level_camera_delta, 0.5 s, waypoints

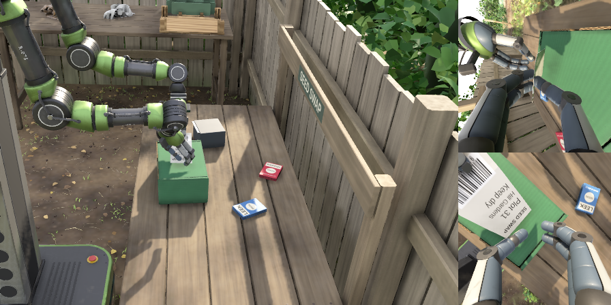R -102 886 1389, 34 91 24, 80 -14 -59, 21, tips 0 -20 145, 12 19 147, -12 19 147. L -121 857 1506, 13 43 -90, -7 90 42, 0, tips 0 5 145, 12 -7 146, -12 -6 146. Base. Camera 1048, 3 52 85, 100 -6 0

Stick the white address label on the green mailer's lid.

R499507516500500500501t500500500i500500500m500501501 L502539510515500502500t500482490i500516492m500516492
